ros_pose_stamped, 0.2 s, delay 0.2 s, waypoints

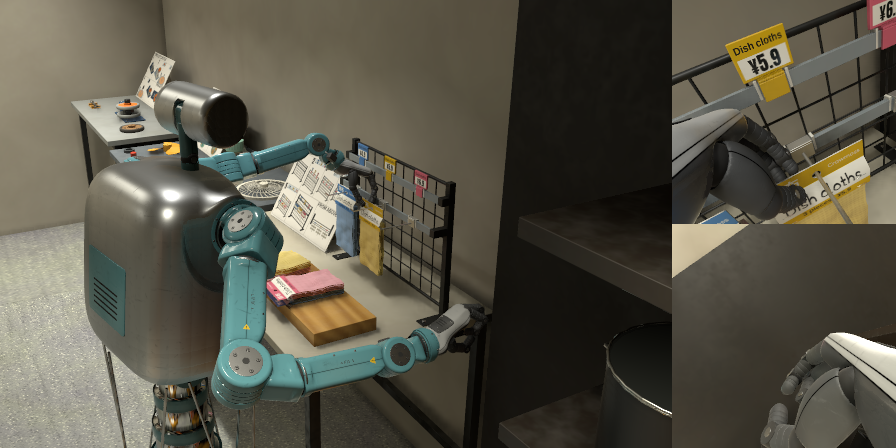R 378 -564 263, 81 -14 -57, 56 -10 82, 6, tips 18 32 107, 18 62 108, 6 43 74. L 707 132 275, -2 -40 -92, -97 22 -8, 12, tips 15 -33 124, 21 -61 125, 4 -60 125. Base. Camera -649 -1353 1005, 59 71 -37, 77 -64 0
right_pose: {position: {x: 0.3782, y: -0.5645, z: 0.2628}, orientation: {x: 0.679, y: 0.570, z: 0.299, w: 0.354}}
right_gripper: {position: 0.0057}
right_thumb: {thumb_x: 0.0175, thumb_y: 0.0319, thumb_z: 0.1065}
right_index: {index_x: 0.0181, index_y: 0.0617, index_z: 0.1076}
right_middle: {middle_x: 0.0061, middle_y: 0.0435, middle_z: 0.0739}
left_pose: {position: {x: 0.7075, y: 0.1321, z: 0.2745}, orientation: {x: 0.604, y: -0.770, z: 0.155, w: 0.134}}
left_gripper: {position: 0.0124}
left_thumb: {thumb_x: 0.0152, thumb_y: -0.0327, thumb_z: 0.1244}
left_index: {index_x: 0.0215, index_y: -0.0606, index_z: 0.1253}
left_middle: {middle_x: 0.0041, middle_y: -0.0596, middle_z: 0.1250}
base: {forward: 0.0000, left: 0.0000, turn_left: 0.000}

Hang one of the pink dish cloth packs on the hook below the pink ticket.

right_pose: {position: {x: 0.3781, y: -0.5651, z: 0.2628}, orientation: {x: 0.682, y: 0.568, z: 0.299, w: 0.352}}
right_gripper: {position: 0.0064}
right_thumb: {thumb_x: 0.0176, thumb_y: 0.0311, thumb_z: 0.1070}
right_index: {index_x: 0.0181, index_y: 0.0623, index_z: 0.1084}
right_middle: {middle_x: 0.0063, middle_y: 0.0435, middle_z: 0.0742}
left_pose: {position: {x: 0.6735, y: 0.1401, z: 0.3157}, orientation: {x: 0.604, y: -0.771, z: 0.155, w: 0.134}}
left_gripper: {position: 0.0352}
left_thumb: {thumb_x: 0.0153, thumb_y: -0.0204, thumb_z: 0.1244}
left_index: {index_x: 0.0215, index_y: -0.0731, index_z: 0.1253}
left_middle: {middle_x: 0.0041, middle_y: -0.0742, middle_z: 0.1251}
base: {forward: 0.0001, left: 0.0004, turn_left: 0.000}
